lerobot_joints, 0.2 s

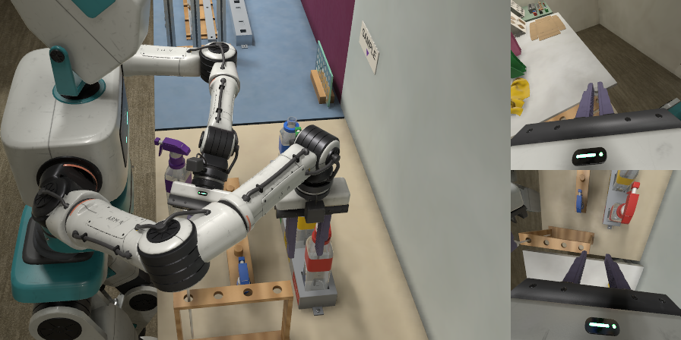R joints 123 48 -112 92 112 -93 -50, 480 -280 326, 0 0 -100, 100 0 0, 44. L joints 88 -3 -88 97 105 -39 -21, 251 -286 297, -31 -75 -58, -93 38 0, 11. Torso joints 345. Base. Camera 268 -1012 1241, 11 72 -68, 99 -13 2
{"right_j1.pos": 123.3, "right_j2.pos": 47.9, "right_j3.pos": -112.5, "right_j4.pos": 92.1, "right_j5.pos": 111.6, "right_j6.pos": -92.6, "right_j7.pos": -49.6, "right_grip.pos": 35, "left_j1.pos": 87.9, "left_j2.pos": -2.6, "left_j3.pos": -88.4, "left_j4.pos": 96.7, "left_j5.pos": 104.7, "left_j6.pos": -39.4, "left_j7.pos": -20.7, "left_grip.pos": 8, "t1.pos": 345.0, "forward.pos": 0.0, "left.pos": 0.0, "turn_left.pos": 0.0}

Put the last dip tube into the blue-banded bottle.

{"right_j1.pos": 123.2, "right_j2.pos": 47.9, "right_j3.pos": -112.5, "right_j4.pos": 92.1, "right_j5.pos": 111.6, "right_j6.pos": -92.5, "right_j7.pos": -49.6, "right_grip.pos": 35, "left_j1.pos": 93.1, "left_j2.pos": -3.1, "left_j3.pos": -82.5, "left_j4.pos": 95.4, "left_j5.pos": 109.4, "left_j6.pos": -44.4, "left_j7.pos": -19.2, "left_grip.pos": 0, "t1.pos": 346.2, "forward.pos": -0.1, "left.pos": 0.0, "turn_left.pos": 0.0}
